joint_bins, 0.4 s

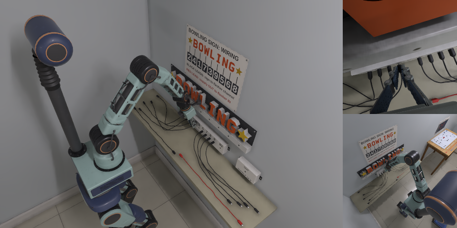R joints 3 33 10 113 -28 16 31, 573 41 104, 35 0 -94, -1 -100 0, 11. Torso joints 376. Base. Camera -145 -784 1205, 41 60 -68, 83 -56 1

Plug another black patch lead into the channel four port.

129 131 129 123 129 131 126 1 128 128 128 128
